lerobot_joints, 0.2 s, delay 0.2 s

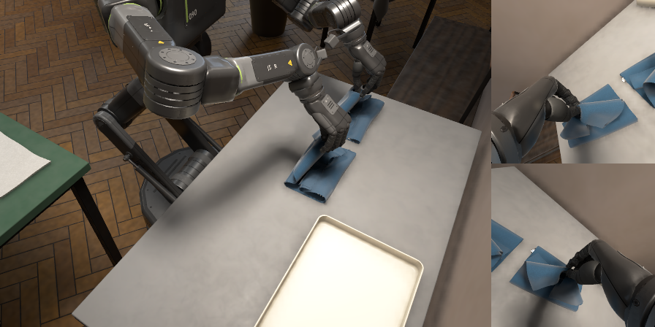R joints 99 37 -109 109 50 -69 89, 518 -129 102, 1 -1 -100, 100 -7 2, 0, tips 16 41 125, 22 53 126, 3 49 126, -13 46 122, -28 49 109. L joints 49 23 -43 105 24 -94 43, 530 103 105, 1 0 -100, -100 7 -1, 0, tips 17 -39 125, 21 -53 126, 8 -50 127, -12 -47 122, -27 -49 109. Torso joints 282. Base. Camera 640 -800 767, -30 58 -75, 88 48 1
{"right_j1.pos": 98.7, "right_j2.pos": 36.8, "right_j3.pos": -109.3, "right_j4.pos": 109.1, "right_j5.pos": 49.5, "right_j6.pos": -68.5, "right_j7.pos": 88.7, "right_grip.pos": 0, "right_thumb_x.pos": 15.6, "right_thumb_y.pos": 41.0, "right_thumb_z.pos": 125.2, "right_index_x.pos": 22.4, "right_index_y.pos": 53.4, "right_index_z.pos": 126.3, "right_middle_x.pos": 3.0, "right_middle_y.pos": 49.4, "right_middle_z.pos": 125.5, "right_ring_x.pos": -12.5, "right_ring_y.pos": 46.5, "right_ring_z.pos": 121.9, "right_little_x.pos": -28.1, "right_little_y.pos": 49.0, "right_little_z.pos": 109.4, "left_j1.pos": 49.3, "left_j2.pos": 22.7, "left_j3.pos": -43.5, "left_j4.pos": 105.2, "left_j5.pos": 24.1, "left_j6.pos": -93.6, "left_j7.pos": 42.8, "left_grip.pos": 0, "left_thumb_x.pos": 17.3, "left_thumb_y.pos": -38.7, "left_thumb_z.pos": 125.5, "left_index_x.pos": 21.3, "left_index_y.pos": -52.6, "left_index_z.pos": 126.3, "left_middle_x.pos": 7.7, "left_middle_y.pos": -49.8, "left_middle_z.pos": 126.8, "left_ring_x.pos": -12.1, "left_ring_y.pos": -46.8, "left_ring_z.pos": 122.0, "left_little_x.pos": -27.1, "left_little_y.pos": -49.0, "left_little_z.pos": 109.5, "t1.pos": 281.7, "forward.pos": 0.0, "left.pos": 0.0, "turn_left.pos": 0.0}

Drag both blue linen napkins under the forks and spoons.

{"right_j1.pos": 95.6, "right_j2.pos": 30.2, "right_j3.pos": -109.0, "right_j4.pos": 87.8, "right_j5.pos": 52.5, "right_j6.pos": -58.2, "right_j7.pos": 78.1, "right_grip.pos": 0, "right_thumb_x.pos": 19.1, "right_thumb_y.pos": 77.5, "right_thumb_z.pos": 105.8, "right_index_x.pos": 18.8, "right_index_y.pos": 32.1, "right_index_z.pos": 116.1, "right_middle_x.pos": 4.7, "right_middle_y.pos": 39.8, "right_middle_z.pos": 120.2, "right_ring_x.pos": -12.5, "right_ring_y.pos": 46.4, "right_ring_z.pos": 121.9, "right_little_x.pos": -28.0, "right_little_y.pos": 49.0, "right_little_z.pos": 109.4, "left_j1.pos": 55.8, "left_j2.pos": 16.4, "left_j3.pos": -44.3, "left_j4.pos": 82.5, "left_j5.pos": 23.4, "left_j6.pos": -80.1, "left_j7.pos": 36.0, "left_grip.pos": 0, "left_thumb_x.pos": 20.0, "left_thumb_y.pos": -76.5, "left_thumb_z.pos": 105.9, "left_index_x.pos": 19.1, "left_index_y.pos": -31.8, "left_index_z.pos": 116.7, "left_middle_x.pos": 4.8, "left_middle_y.pos": -37.3, "left_middle_z.pos": 120.0, "left_ring_x.pos": -12.1, "left_ring_y.pos": -46.7, "left_ring_z.pos": 122.0, "left_little_x.pos": -27.0, "left_little_y.pos": -49.0, "left_little_z.pos": 109.5, "t1.pos": 282.7, "forward.pos": 0.1, "left.pos": 0.1, "turn_left.pos": 0.0}
